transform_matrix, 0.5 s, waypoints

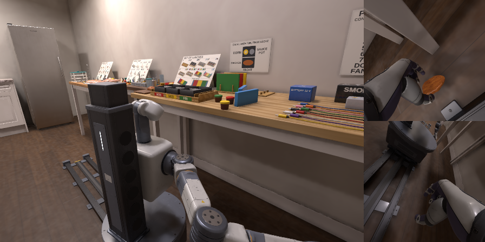R 17 -642 325, 0 0 -100, 36 93 0, 36, tips 15 11 125, 15 82 126, 6 43 74, -10 40 66, -22 39 60. L 354 559 71, -25 17 -95, -89 35 29, 39, tips 15 -10 125, 15 -84 126, 6 -43 75, -10 -40 66, -21 -39 60. Base. Camera -541 -670 1069, 77 56 -30, 58 -82 -4
right matrix: -0.931 0.364 0.004 0.017 0.364 0.931 0.001 -0.642 -0.003 0.003 -1.000 0.325; gripper: 0.036; thumb: 0.015 0.011 0.125; index: 0.015 0.082 0.126; middle: 0.006 0.043 0.074; ring: -0.010 0.040 0.066; little: -0.022 0.039 0.060
left matrix: -0.384 -0.890 -0.246 0.354 -0.921 0.350 0.174 0.559 -0.068 0.294 -0.953 0.071; gripper: 0.039; thumb: 0.015 -0.010 0.125; index: 0.015 -0.084 0.126; middle: 0.006 -0.043 0.075; ring: -0.010 -0.040 0.066; little: -0.021 -0.039 0.060
base: 0.000 0.000 0.000

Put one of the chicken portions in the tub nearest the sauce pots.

right matrix: -0.931 0.365 0.005 0.017 0.365 0.931 0.001 -0.642 -0.004 0.003 -1.000 0.324; gripper: 0.037; little: -0.021 0.038 0.060
left matrix: -0.383 -0.885 -0.267 0.356 -0.920 0.338 0.198 0.557 -0.084 0.321 -0.943 0.059; gripper: 0.040; thumb: 0.015 -0.009 0.125; index: 0.015 -0.085 0.126; middle: 0.006 -0.044 0.074; ring: -0.010 -0.040 0.067
